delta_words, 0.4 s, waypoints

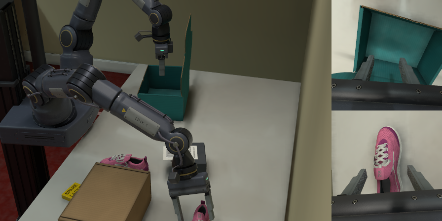R 68 976 999, 20 88 -42, -93 30 19, 81. L -31 859 1698, 0 100 0, -3 0 100, 50. Base. Camera 1046, -1 53 85, 100 2 0

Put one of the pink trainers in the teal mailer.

R right 7 down 27 near 12 tipaway 0 L right 0 tipaway 0 B500500500
